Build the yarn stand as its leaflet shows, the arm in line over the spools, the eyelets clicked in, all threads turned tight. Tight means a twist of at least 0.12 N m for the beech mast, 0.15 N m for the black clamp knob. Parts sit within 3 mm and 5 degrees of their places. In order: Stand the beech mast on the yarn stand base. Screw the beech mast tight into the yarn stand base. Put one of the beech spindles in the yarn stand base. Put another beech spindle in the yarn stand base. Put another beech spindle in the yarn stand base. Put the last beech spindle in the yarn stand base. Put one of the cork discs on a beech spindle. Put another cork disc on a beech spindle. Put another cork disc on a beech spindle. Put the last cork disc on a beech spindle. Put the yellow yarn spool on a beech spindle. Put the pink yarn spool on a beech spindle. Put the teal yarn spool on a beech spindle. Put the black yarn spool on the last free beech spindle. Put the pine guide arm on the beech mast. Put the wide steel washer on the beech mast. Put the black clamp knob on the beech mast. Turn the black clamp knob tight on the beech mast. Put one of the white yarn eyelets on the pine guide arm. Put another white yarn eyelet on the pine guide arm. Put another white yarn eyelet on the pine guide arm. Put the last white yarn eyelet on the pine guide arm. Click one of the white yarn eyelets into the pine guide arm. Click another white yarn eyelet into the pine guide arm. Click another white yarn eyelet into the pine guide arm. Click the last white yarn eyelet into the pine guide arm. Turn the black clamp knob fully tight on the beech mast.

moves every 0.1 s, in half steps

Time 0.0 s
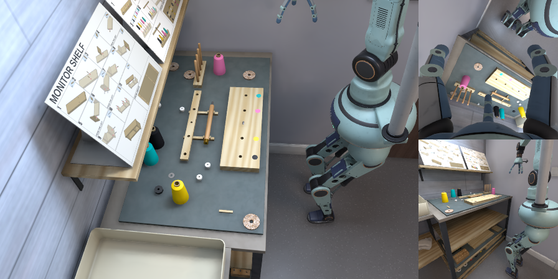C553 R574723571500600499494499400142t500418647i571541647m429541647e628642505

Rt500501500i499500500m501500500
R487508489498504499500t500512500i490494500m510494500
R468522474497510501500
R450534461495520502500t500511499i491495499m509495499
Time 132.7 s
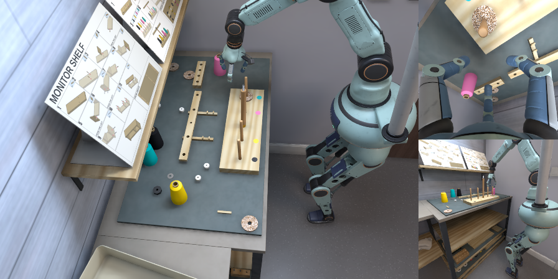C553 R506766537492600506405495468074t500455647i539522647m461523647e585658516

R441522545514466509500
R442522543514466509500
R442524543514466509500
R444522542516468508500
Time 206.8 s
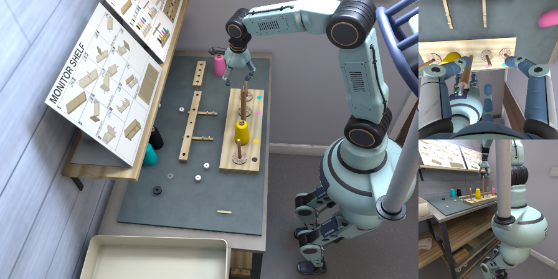C553 R508738502493599513566495575069t500457646i537521646m462521647e580648446

R485522606500520504500
R485528606501520507500
R485532606501520507500
R486534604499520506500
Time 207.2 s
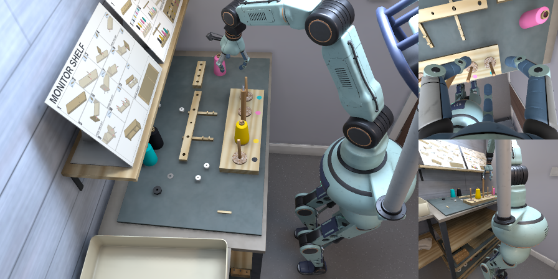C553 R505743526491599513577498564069t500457646i537521646m462521647e571656460

R486536604497518507500
R486536604497518507500
R486536604498518508500
R483536600498518508500
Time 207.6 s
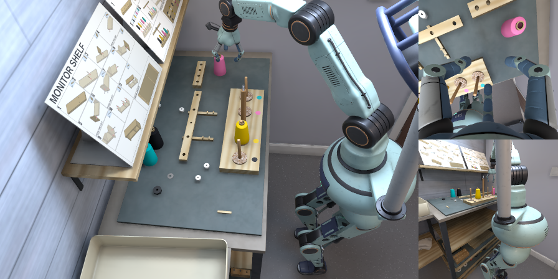C553 R502751549489599511585504552069t500457646i537521646m462521647e564668477

R482538602497518505500
R479544599497518505500
R478550592497518505500
R483550563499512502500
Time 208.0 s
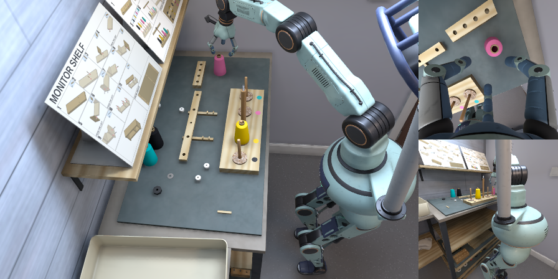C553 R497760570487599510592508539069t500457646i537521646m462521647e558691495

R486546533502506501500
R491526514
hold
hold
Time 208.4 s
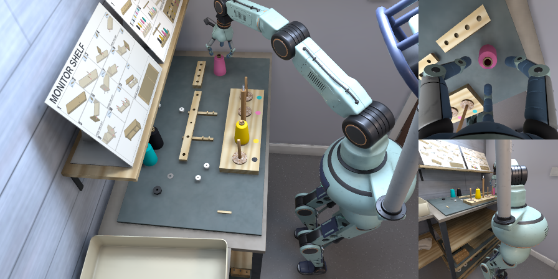C553 R495767575487599511593508537069t500457646i537521646m462521647e556700499

hold
R495520502
R492540503
R491554505
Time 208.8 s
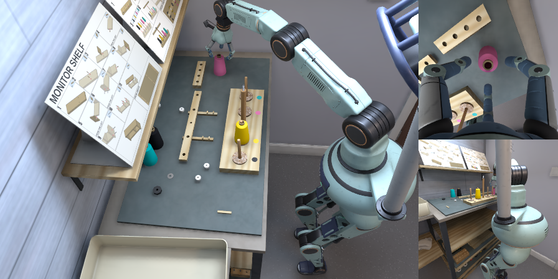C553 R495771575487599511593508537069t500457646i537521646m462521647e556702499

R491554505
R493542505
R496524503
R499510502
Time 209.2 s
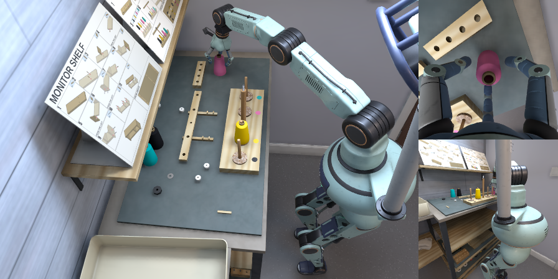C553 R493780576487599511592508537069t500457646i537521646m462521647e554707501

R500504500
hold
hold
Rt500506500i495497500m505498500
Rt500512500i490494500m511495500
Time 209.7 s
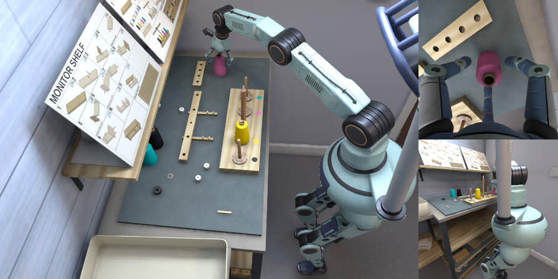C553 R493781576487599511592508537068t500458646i536521646m463521647e554707501

Rt500512500i490494500m511494500
Rt500512500i490494500m511494500
Rt500512500i490494500m510494500
Rt500501500i499499500m502499500
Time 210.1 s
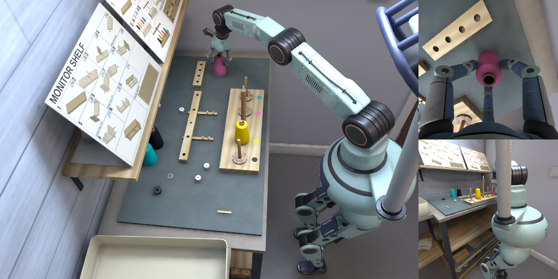C553 R493781576487598511592508537043t500472647i526515647m474515647e554707501

Rt500505497i491495496m509494496
Rt500511494i483491492m517490491
R500498500t500515493i480489490m520488490
R500486500i481490491m519489491
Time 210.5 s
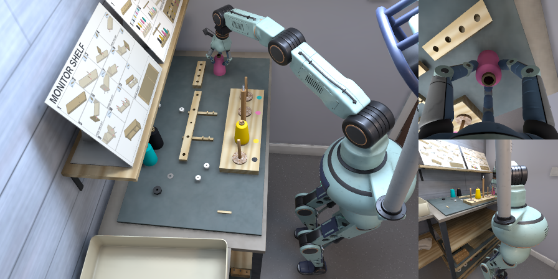C553 R493781576487599511592508537041t500472646i525514646m475514646e554707501

R501470494
R504454473499498502500t500514495
R510444447499494502500
R516440426500492504500
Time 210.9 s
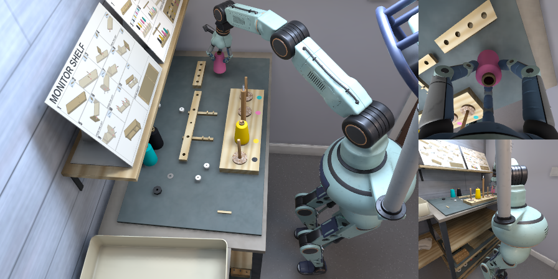C553 R494772570486598511592509539041t500472646i525514646m475514646e556695496

R518446416500494504500
R522450413502492505500
R524452409502492505500
R526454408502492505500
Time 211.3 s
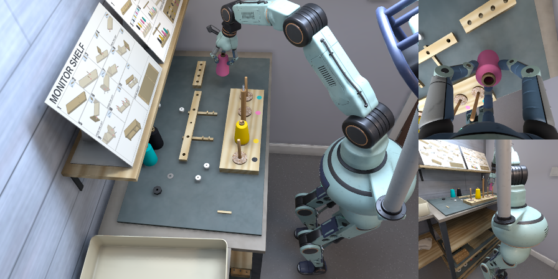C553 R499760551480597512589513544041t500472646i525514646m475514646e563671480

R530454410502490505500
R533456414501492503500
R535456413501492503500
R538458412500492500500
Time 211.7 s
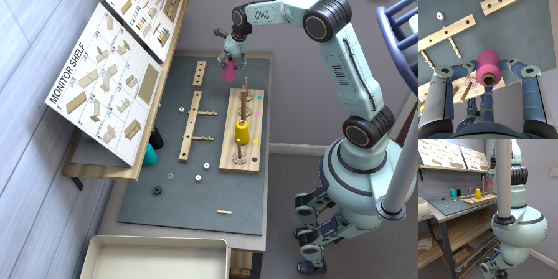C553 R506750531476596513585515551041t500472646i525514646m475514646e574655463

R541460415499490497500
R544460417500490496500
R548462419498492495500
R552466420495492491500
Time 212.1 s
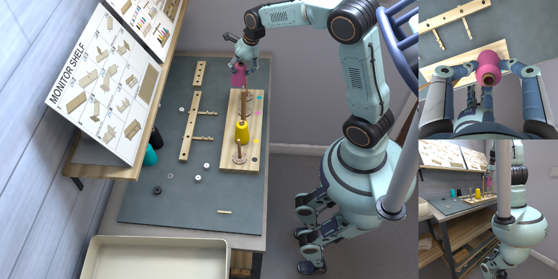C553 R514742515476596512582513556041t500472646i525514646m475514646e586646447

R552474425494492488500
R543488443494494488500
R528502465494496488500
R512506484
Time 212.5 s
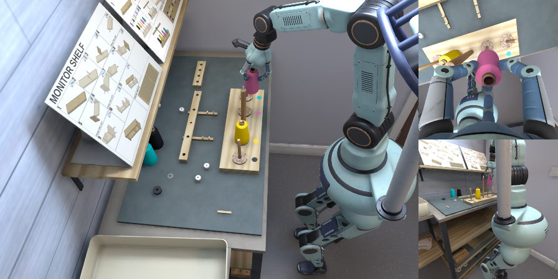C553 R526739500483598508580509560041t500472646i525514646m475514646e593644439

R504502497
hold
hold
R483504507
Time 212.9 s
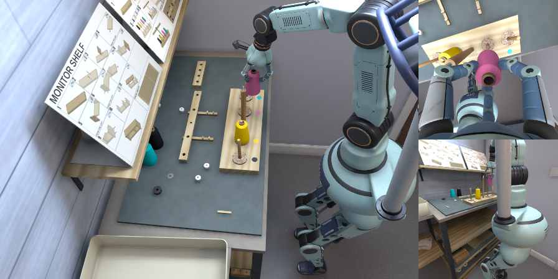C553 R526739499485599507580508560041t500472646i525514646m475514646e593644439

R469510514498500499500
R463512518499500497500
R465512518
R477512511
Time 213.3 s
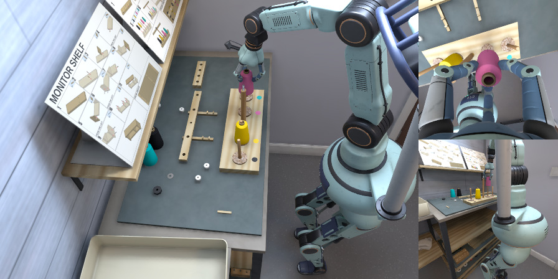C553 R519741503486599506580507560041t500472646i525514646m475514646e587646444

R488512506500500500500
R496512503
R500514500
R501516498
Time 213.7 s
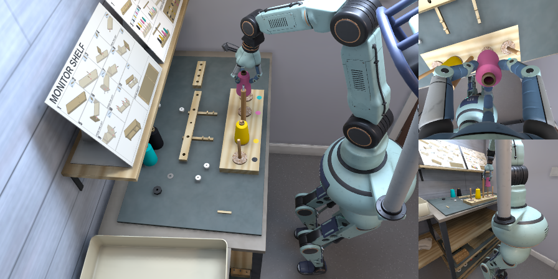C553 R517744504486599506580507560041t500472646i525514646m475514646e585646446

R501524498
R501548498i480492492m517488492
R503574499i480491492m517489493
R505600498
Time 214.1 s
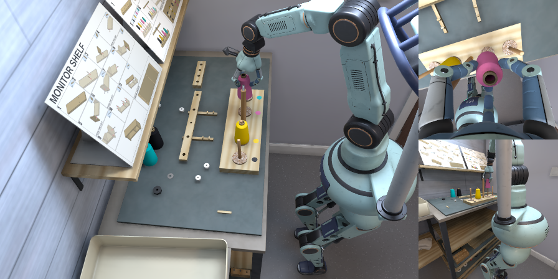C553 R518752503486599506580507560041t500472646i527514646m476514645e582648448

R501584498i481489492m519489492
R504568495
R504558497m520490491
R501540498
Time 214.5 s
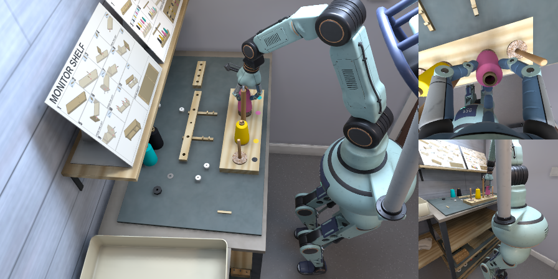C553 R518768503486599506580507560041t500472646i527513646m476515646e576651453

R500524500
R500510500
hold
hold
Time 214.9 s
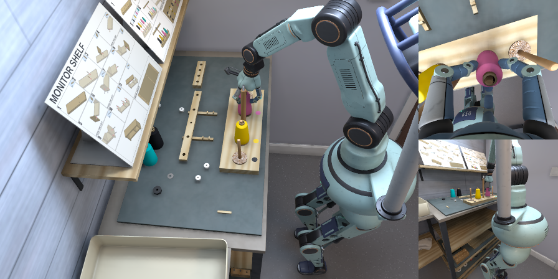C553 R518771503486599507580507560041t500472646i527513646m476515645e575652454

hold
Rt500507498i490494497m510495496
R500498500t500501500i499500500m501500500
Rt500498500i502501500m498501500
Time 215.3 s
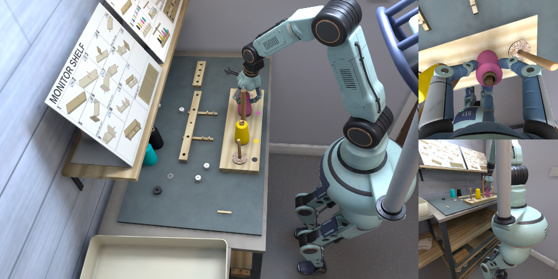C553 R518771503486599507580507560043t500471646i528513646m476515646e575652454

R502494501t500496500i503502500m496502500
R505480498t500489500i508506500m490505500
R506464496t500484500i512509500m486507500
R509446495t500487500i509508500m488506501
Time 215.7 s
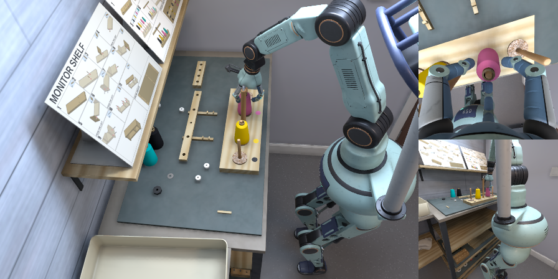C553 R519767502486599507580507560061t500461646i535518646m468519646e578650452

R510434494t500493500
R503432488498502504500
R496436480494506508500
R484434464489514514500
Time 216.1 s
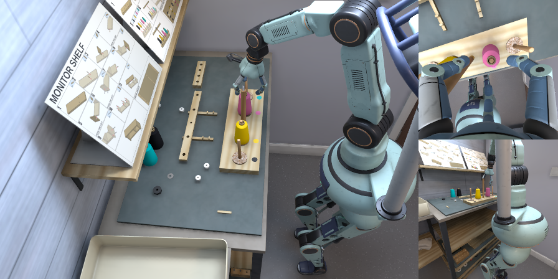C553 R520752499483598505581511558075t500454646i540523646m461523647e586646445

R474434448487520518500
R463448433486524520500
R455468427484526519500
R446488427483526516500
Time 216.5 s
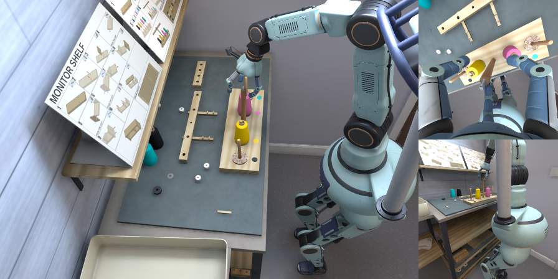C553 R512741486470595499587528541076t500454646i540523646m461523647e593644438

R439502428483528516500
R431516431483528516500
R427526436484528515500
R421534442483528512500
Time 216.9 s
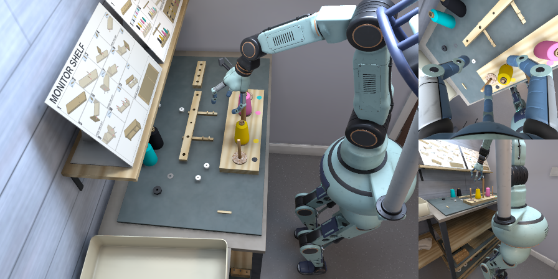C553 R497744470459591496589541518076t500454646i540523646m461523647e590644437

R420538450485526513500
R417540456486524511500
R414540461486522511500
R409544467484522510500
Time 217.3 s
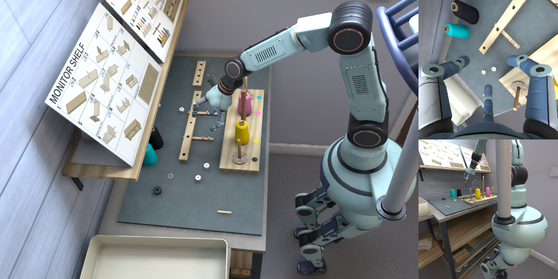C553 R479752460451587495587548496076t500454646i540523646m461523647e578648440

R407542473486522511500
R404540478487520509500
R404540483487520509500
R401540488487518509500
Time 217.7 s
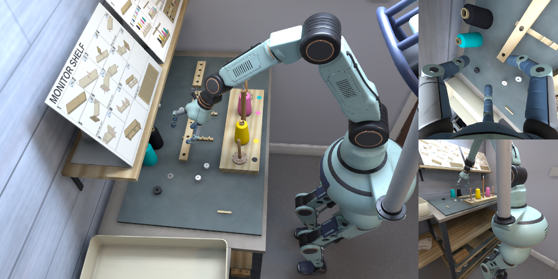C553 R458761454446584494582552476076t500454646i540523646m461523647e561657442

R401536493487518509500
R403534498488516507500
R406534501489514508500
R423532503492510507500
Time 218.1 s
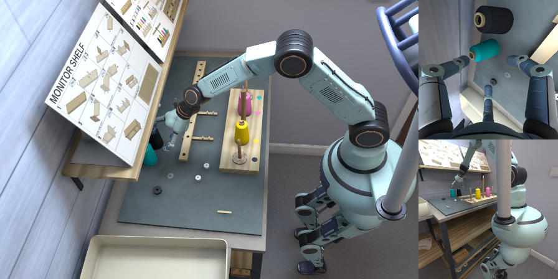C553 R437768453441580493576553461076t500454646i540523646m461523647e546670443

R447526504496506505500
R473514505
hold
R499500502
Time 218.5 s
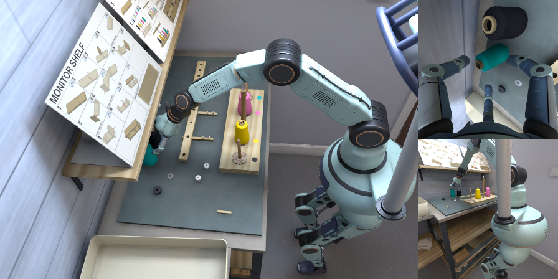C553 R430772453439579493574553458076t500454646i540523646m461523647e540676444

hold
R497504501
R488518501
R478532500
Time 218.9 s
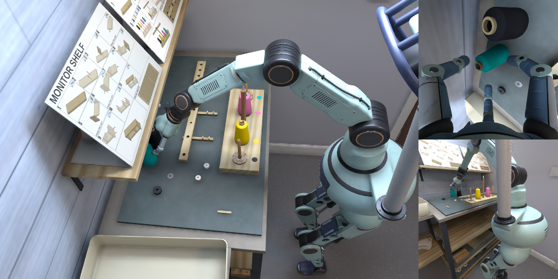C553 R429773453439579493574553458076t500454646i540523646m461523647e539677444

R468540498
R464544496
R472536498
R483520498
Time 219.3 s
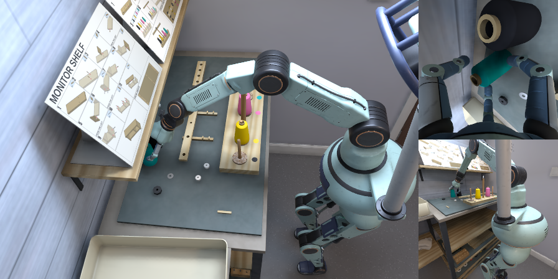C553 R422782453439579493574553458076t500454646i540523646m461523647e533686445

R494508499
hold
hold
hold
Rt500512500i490494500m510494500
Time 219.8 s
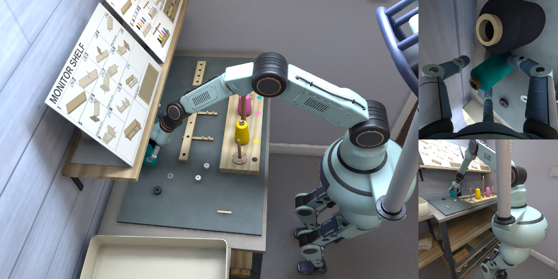C553 R421783453439579493574553458076t500454646i540523646m461523647e532687445

hold
Rt500512500i490494500m510494500
Rt500512500i490494500m511493500
Rt500510500i490495500m501499500
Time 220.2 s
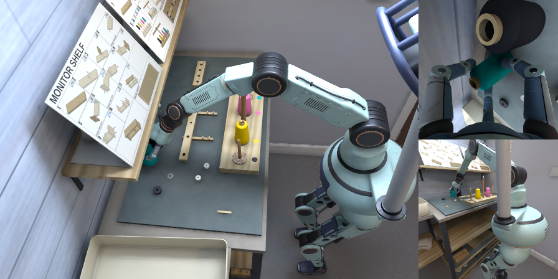C553 R421783453439579493574553458051t500468647i530517647m470517647e532687445

Rt500503499i495498499m506496498
Rt500508496i488493495m515492494
Rt500514493i481489490m523487489
R498496499m522488490
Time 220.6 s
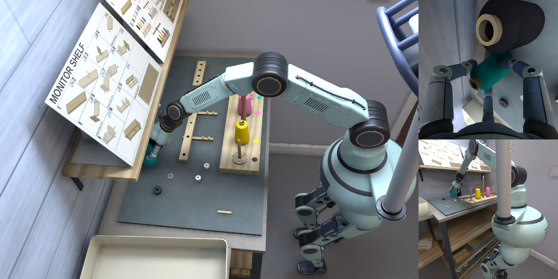C553 R421783453439579493574553458048t500469646i528516647m471517647e532687445

R498484499m521488491
R510478503i482492493
R531474508498500499500t500512496i483495494m520486491
R556468518
